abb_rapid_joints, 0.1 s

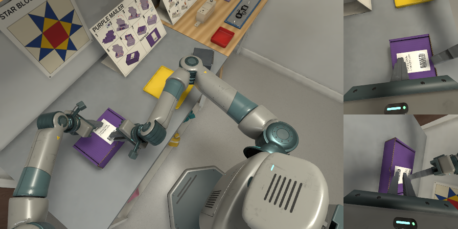R joints 84 16 -83 125 -139 90 4, 590 84 118, 66 32 -68, 71 4 71, 14. L joints 100 30 -101 82 -66 66 -39, 699 83 91, 2 -41 -91, -100 -6 0, 0. Torso joints 595. Base. Camera 249 131 911, 24 -33 -91, -79 -62 1
T_ROB_R: MoveAbsJ [83.8,16.0,-82.6,124.6,-138.6,89.9,4.3], vmax, fine, tool0;
T_ROB_R: g_MoveTo 14.2;
T_ROB_L: MoveAbsJ [99.9,30.2,-100.9,82.0,-65.6,66.2,-39.4], vmax, fine, tool0;
T_ROB_L: g_MoveTo 0.0;
Set_torso [595.4];
Set_base [0.0,0.0,0.0];

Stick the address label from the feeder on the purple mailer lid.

T_ROB_R: MoveAbsJ [84.3,15.9,-83.0,117.5,-138.2,84.3,0.0], vmax, fine, tool0;
T_ROB_L: MoveAbsJ [99.7,30.0,-100.9,81.9,-65.6,66.1,-39.6], vmax, fine, tool0;
T_ROB_L: g_MoveTo 0.2;
Set_torso [593.7];
